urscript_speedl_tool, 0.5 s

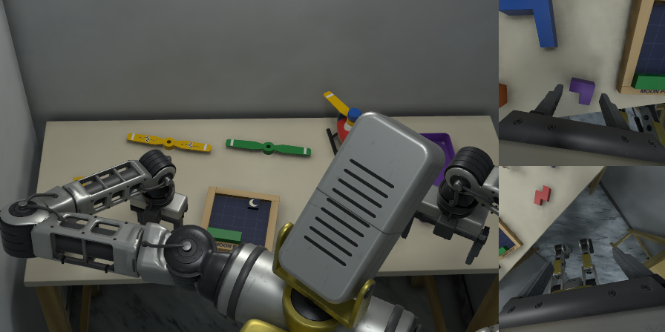R 393 1149 780, 0 100 0, 90 0 -44, 110. L -127 1393 962, 0 100 0, 94 0 -33, 68. Base. Camera 1448, 4 77 64, 100 -5 0

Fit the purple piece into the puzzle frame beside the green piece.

speedl(in_tool([0.000, 0.000, 0.000, 0.00, 0.00, 0.00]), a=5) # right
rq_move(0) # right
speedl(in_tool([-0.001, 0.002, 0.058, 0.01, 0.00, -0.01]), a=5) # left
rq_move(97) # left
set_base([0.000, 0.000, 0.000])
